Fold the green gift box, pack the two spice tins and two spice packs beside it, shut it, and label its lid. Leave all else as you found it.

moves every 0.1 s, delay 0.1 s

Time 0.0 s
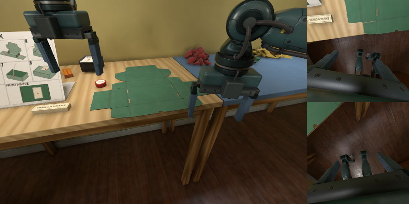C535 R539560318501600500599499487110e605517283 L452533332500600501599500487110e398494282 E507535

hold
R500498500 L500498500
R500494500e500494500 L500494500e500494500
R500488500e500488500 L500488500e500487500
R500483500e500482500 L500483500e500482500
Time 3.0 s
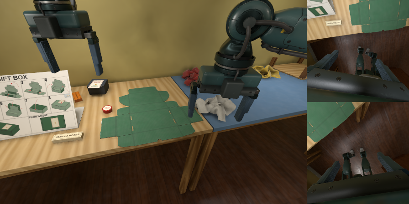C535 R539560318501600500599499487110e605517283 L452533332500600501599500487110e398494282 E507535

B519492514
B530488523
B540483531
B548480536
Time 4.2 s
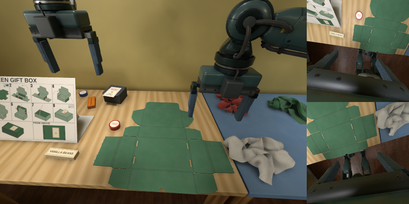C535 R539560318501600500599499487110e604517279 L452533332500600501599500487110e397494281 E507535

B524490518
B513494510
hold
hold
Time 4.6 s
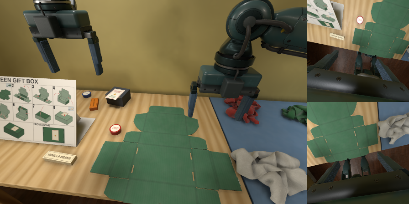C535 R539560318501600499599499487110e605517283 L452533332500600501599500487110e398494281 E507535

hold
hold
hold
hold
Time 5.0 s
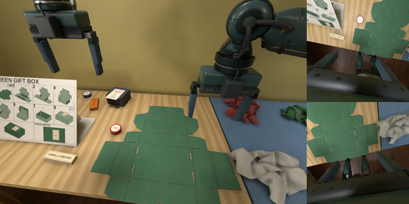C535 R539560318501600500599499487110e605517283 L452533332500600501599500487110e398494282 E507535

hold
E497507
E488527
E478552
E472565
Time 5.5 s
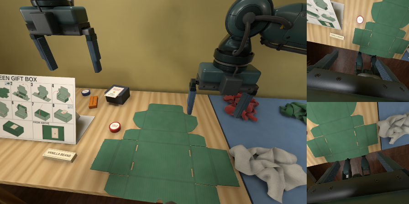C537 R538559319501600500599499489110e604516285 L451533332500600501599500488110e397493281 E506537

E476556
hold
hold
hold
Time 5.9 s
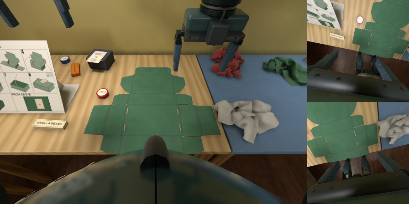C551 R529555325501600500600499499110e598512298 L441528329500600501600500499110e392489273 E500551

hold
hold
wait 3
L502501499499500499500
L506503499499499497500
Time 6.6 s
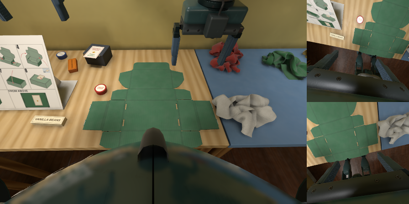C552 R528555326501600500600499500110e598511299 L440528329500600501600500499110e392488272 E500552

L511505498498498494500
L515506496496498492500
L518507495495497489500e495511507
L521507493494496487500e493515508
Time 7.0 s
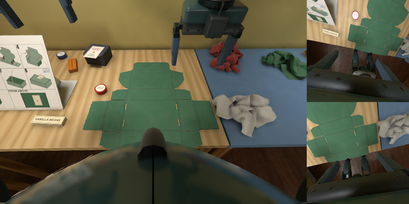C552 R528555326501600500600499500110e598511299 L445530328510599496599490502110e391490274 E500552

L524506491492495485500e493515508
L528504489490494484500e493516508
L530501488488493482500e493519509
L530498487486492480500e491522508
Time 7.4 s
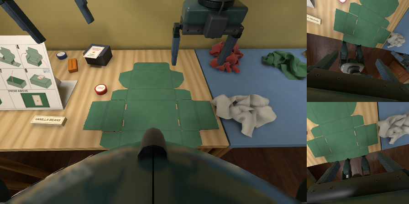C552 R528555326501600500600499500110e598511299 L456532323533593485594469513110e388496277 E500552

L529493486483490479500e490523506
L528488485480489478500e490524505
L526483486478488478500e489527504
L522477488475488478500e489529503
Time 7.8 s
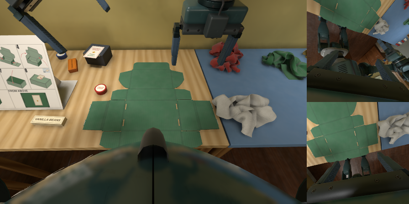C552 R528555326501600500600499500110e598511299 L469528317564571470576448538110e384506280 E500552

L516471490472487477500e489529500
L511466494468487477500e488530497
L505460499463486477500e489529495
L500454508456485477500e488529491
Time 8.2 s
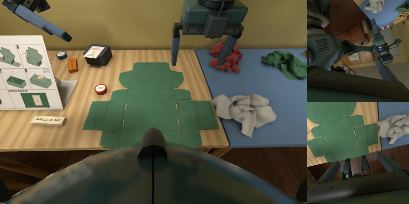C552 R528555326501600500600499500110e598511299 L475515313588528462547453575110e380519280 E500552

L497451519448484477500e490527491
L496454530443485480500e492519491
L498464538442488483500e496511495
L500476543443490486500e499506499
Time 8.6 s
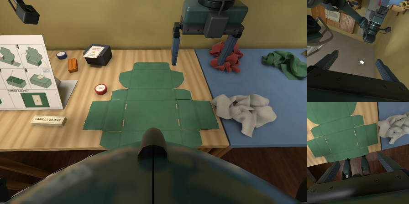C552 R528554326501600500600499500110e598511299 L474494323595475484521516597110e375529277 E500552

L502487546444492488500
L502498546444493488500
L503510545444493488500
L503519543445493488500
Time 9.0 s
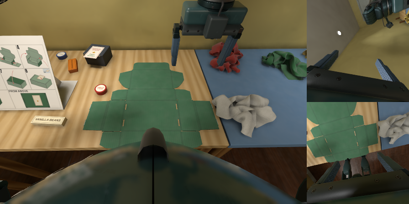C552 R528555326501600500600499500110e598511299 L475490342589461524521581554110e375531276 E500552

L502528539445493488500
L500537534446492487500
L498545528447490487500
L496552523448488488500e503497504
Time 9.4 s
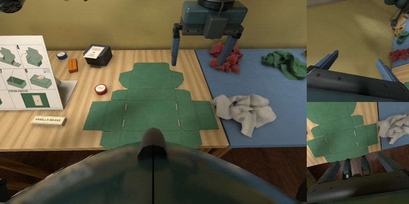C552 R528555326501600500600499500110e598511299 L475504359578481559537591480110e376530278 E500552

L493557518450486489500e504495505
L490559514453483491500e503499506
L487562509455482493500e505500508
L484561505458480494500
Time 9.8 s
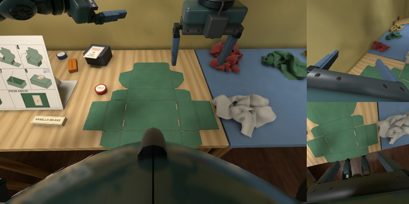C552 R528555326501600500600499500110e598511299 L472529366563522575559549436110e378530280 E500552

L482558501462479496500
L480557498464479499500
L479554495467479501500e509508513
L479550492470479502500e509512513
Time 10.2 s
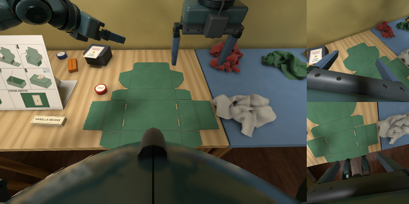C552 R528554326501600500600499500110e598511299 L464554367542561567580509441110e381530285 E500552

L480546490472480503500e510511513
L481541488474482504500e510509512
L483538485476484505500e510511512
L485532484478485505500e510511511
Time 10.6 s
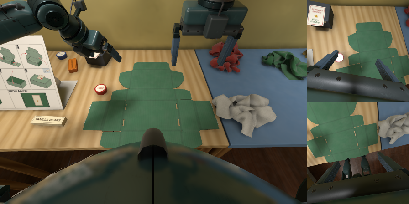C552 R528555326501600500600499499110e598511299 L456574362522587545594493467110e385535290 E500552

L487527483480486505500e509511509
L488523484482488505500e509512508
L490520484484490505500e508510507
L492517485486491505500e507508506
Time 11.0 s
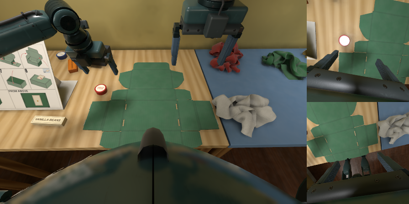C552 R528555326501600500600499500110e598512299 L450586355509598520599493489110e389541294 E500552

L494513487488493504500e506508505
L495509489491495503500e505506504
L496507491493496503500e504505503
L497504494495497502500e503504502
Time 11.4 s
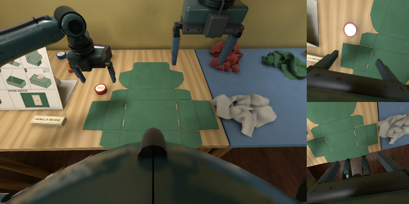C552 R528554326501600500600499500110e598511299 L447591350502600504600498499110e391543296 E500552

L499503496497498501500
hold
hold
hold
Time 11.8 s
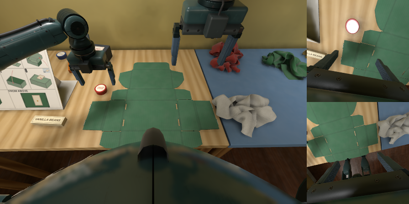C552 R528555326501600500600499500110e598511299 L447592348500600500600500502110e392545296 E500552

hold
R498501499499500501500
R496501498498501503500
R492502496497501505500
R488503494495502508500e503502499
R485503491493503511500e504502498
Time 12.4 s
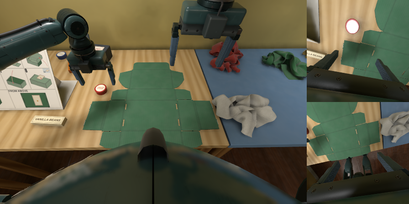C552 R526555325497600497600503499110e598512300 L447592348500600500600500502110e392545296 E500552

R482501490492504513500e505503498
R478500489490505515500e504505499
R474498488488507517500e506506498
R472494489487509520500e507509498
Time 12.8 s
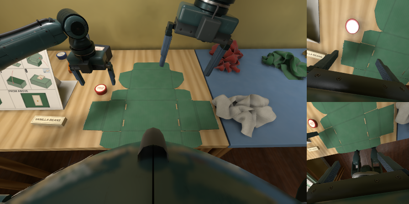C552 R518556320477596486597522491110e600514299 L447592348500600500600500502110e392545296 E500552

R471489490485510522500e508509497
R470484493484512523500e507508497
R469479498482516524500e508509497
R471473504480518524500e508510497
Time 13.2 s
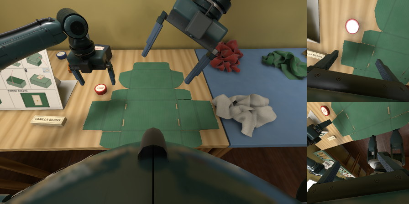C552 R505551316445579472583546469110e603517298 L447592348500600500600500502110e392544296 E500552

R475469512478521525500e509511496
R479467522476524526500e510512495
R485467532474526525500e509511495
R494469543473529524500e510513494
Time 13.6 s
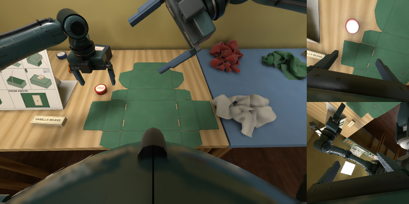C552 R494539321413542475546554430110e606522296 L447592348500600500600500502110e392545296 E500552

R504474553471532523500e510511493
R514482560468533521500e510512493
R520490563464533520500e507511495
R521495560457532522500
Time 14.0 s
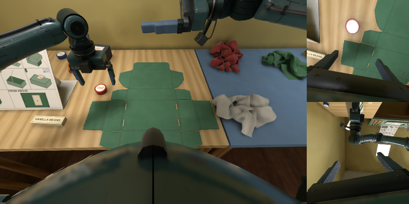C552 R494528343401506510491522403110e611526293 L447592348500600500600500502110e392545296 E500552

R520500553451529524500
R520507546448527526500
R521517540446526528500
R523528533445526528500e498511503
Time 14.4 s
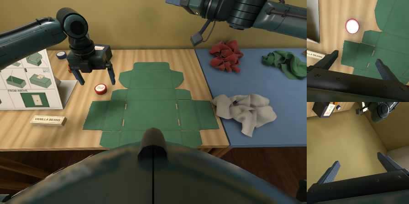C552 R504527367416498554456446428110e611531293 L447592348500600500600500502110e392544296 E500552

R525539524446526527500e497509503
R523544513448526525500
R518540504451526525500
R510522497458524526500
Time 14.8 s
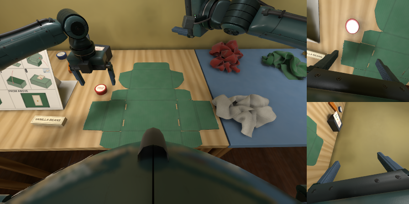C552 R514544378439524576476404511110e610536294 L447592348500600500600500502110e392545296 E500552

R507510495465523526500
R514515498466525523500
R525532499465528518500
R533546496463531514500
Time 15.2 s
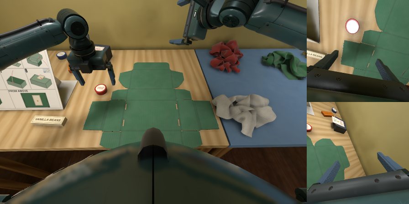C552 R519552377454549574525427563110e608538297 L447592348500600500600500502110e392545297 E500552

R536550491464533512500e500502500
R535546485467532509500e500500500
R533540480469531506500e501504499
R529535478471530504500
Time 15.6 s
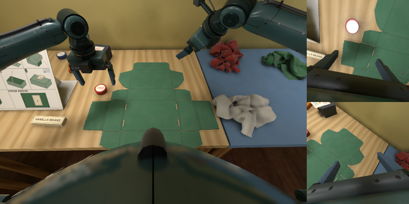C552 R534572373475578557568473568110e608540297 L447592348500600500600500502110e392545296 E500552

R525529477475528503500
R522524475477525501500
R520519476480522499500
R516515478483520499500
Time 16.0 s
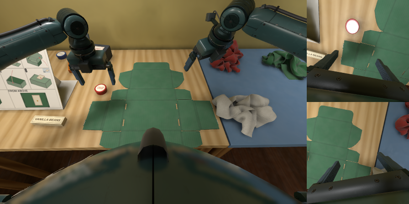C552 R546585362490595529593498538110e608542297 L447592348500600500600500502110e392545296 E500552

R513512481485517498500
R511509483487514498500
R509506486490511498500
R507504489493509498500
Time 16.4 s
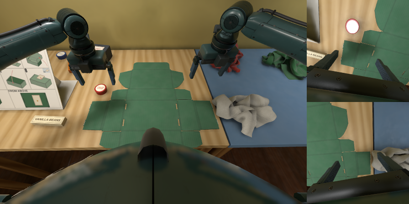C552 R552591354498600508599501512110e607543297 L447592348500600500600500502110e392545296 E500552

R504503493495506499500
R503501497
R501500499499501500500
hold
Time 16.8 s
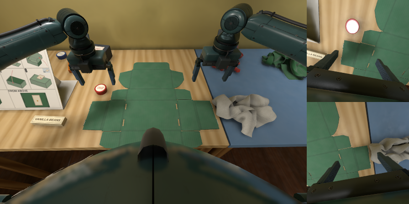C552 R554592350500600500600500502110e608544296 L447592348500600500600500502110e392545296 E500552

hold
hold
R500497500e500497500 L500497500e501496501
R500491500e500490500 L500490500e501490501
R500485500e500484500 L500484500e500484500
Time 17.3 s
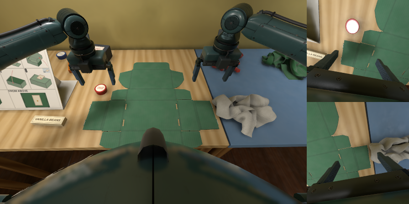C552 R554592350500600500600500501110e608544296 L447592348500600500600500502110e392544296 E500552

R500484500e500484500 L499484500e500484500
R500489500e500489500 L499490500e500489500
L500497500
hold
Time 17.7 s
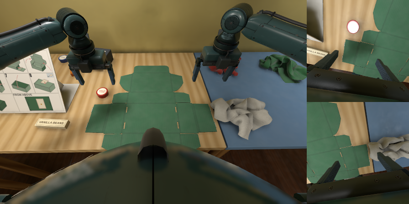C551 R554592350500600500600500501110e608543297 L447592348500600500600500502110e392544297 E500552

hold
hold
R489504495500500500474 L500502493500500500460
R476509489 L500504487500500500460
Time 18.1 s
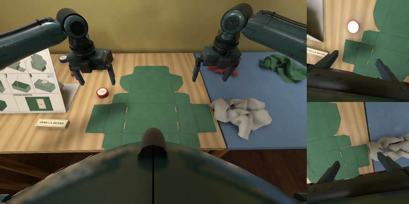C552 R554592350500600500600500501110e608543297 L447592348500600500600500502110e392544296 E500552

R463514483 L499505485500500500460
R455517479 L500505484
R452519478 L500506481
R452519479499501500500 L500507478499501500460
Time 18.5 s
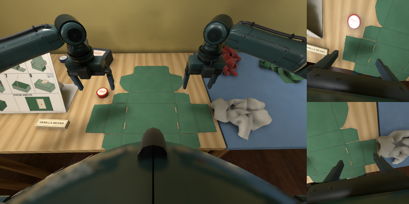C552 R540598343500600500600500502084e602547300 L447594342500600501600500502108e389546293 E500552

R454521479e472511514 L500507476499501500460
R459525481 L500508475500500500460
R470530486500500500500 L500508474500500500460
R481535492 L500508475499500500460
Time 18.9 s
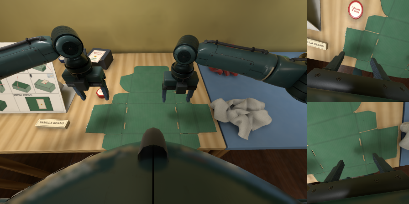C552 R520607334500600499600500501084e590553306 L447598332500600500600500501072e385547289 E500552

R491537496 L500509475499500500460
R498536499 L500509475500501500460
R500533500 L500508474500501500460
R500528500 L500511473500500500464
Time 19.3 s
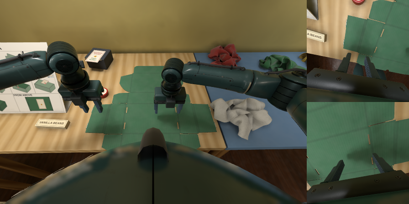C552 R514623332500600499600500501084e585561306 L446602321500600500600500501036e381549283 E500552

R500520500 L498525470
R501512500 L497540467e493510484
R500508499 L497543477499501500500
R500510499e499501500 L498536491
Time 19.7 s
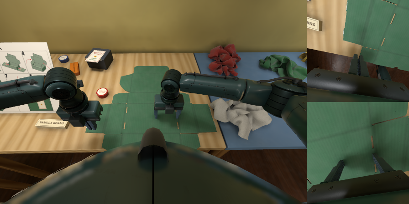C551 R514632332500600500600500501084e584565305 L446613308500600500600500501000e377552277 E500552

R500511498 L499522499
hold
hold
L500500501
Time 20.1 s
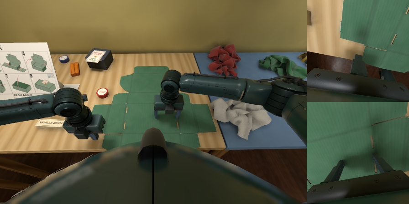C551 R514632332500600500600500501084e584565306 L445623305500600500600500500000e377555276 E500552

L500502501
L501515502
L503526503
L507520503
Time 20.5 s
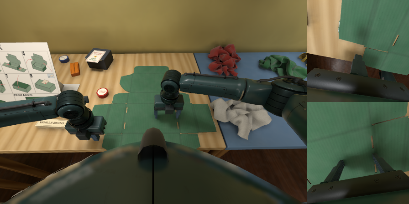C551 R514632332500600500600500501084e584565306 L446627306500600500600500500000e378556276 E500552

L509507502
L507500501
L504497501
L504492501
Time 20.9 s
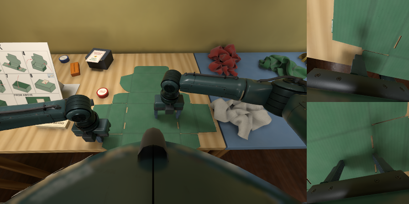C551 R514632332500600500600500501084e584565306 L448630306499600500600501500000e380560279 E500552

L505486501
L508481501
L512477501
L518475501
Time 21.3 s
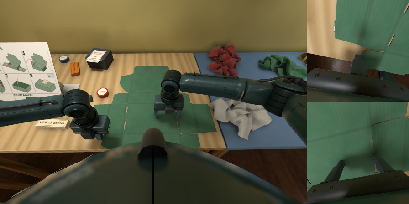C551 R514632332500600500600500501084e584565306 L449624306498600500600502500000e380558280 E500552

L524476502
L529481502e517498523
L532487502501500497500
L533495502501500490500
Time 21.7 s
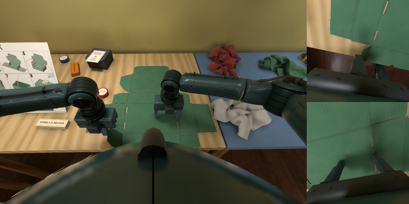C551 R514632332500600500600500501084e584565306 L459614306499600499600501500000e385557287 E500552

L532504502500500484500
L529513502500500481500
L528521502500500483500
L525529502500500496500
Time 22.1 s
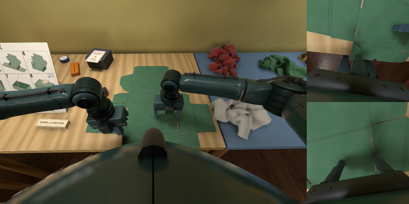C551 R514632332500600500600500501084e584565306 L473614306523597500597477500000e387560288 E500552

L520535502499500511500
L516531501499500517500
L510520501500500517500
L505510501500500510500
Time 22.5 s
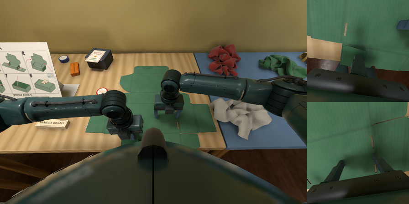C551 R514632332500600500600500501084e584564306 L481626306509600500600491500000e399568295 E500552

L500502501
L490489501e491489500
L478477501500500501500
L464472503500500502500
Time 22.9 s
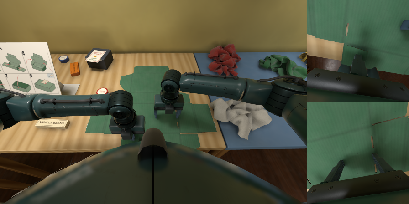C551 R514632332500600500600500501084e584564306 L479624306503600500600497500000e404567298 E500552

L453475506499500503500
L447485515
L445496526
L448503535
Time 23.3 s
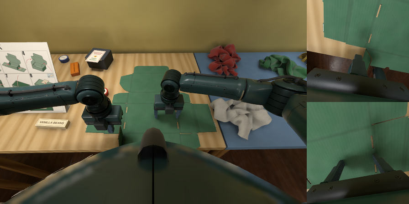C551 R514632332500600500600500501084e584564306 L458615311500600500600500500000e388558290 E500552

L451506541
L452509541
L452511538e491491490
L457513526e493494491
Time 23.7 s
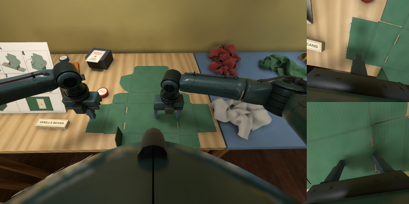C551 R514632332500600500600500501084e584564306 L437618328500600499600500500000e379553281 E500552

L464513514
L480509505
L493503502
hold
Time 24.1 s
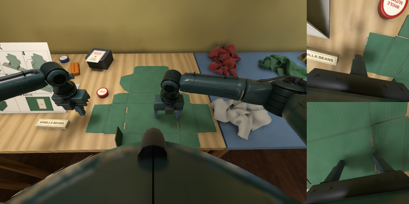C551 R514632332500600500600500501084e584565306 L424622333500600500600500500000e377552277 E500552

hold
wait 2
L501502501
L501502502
hold
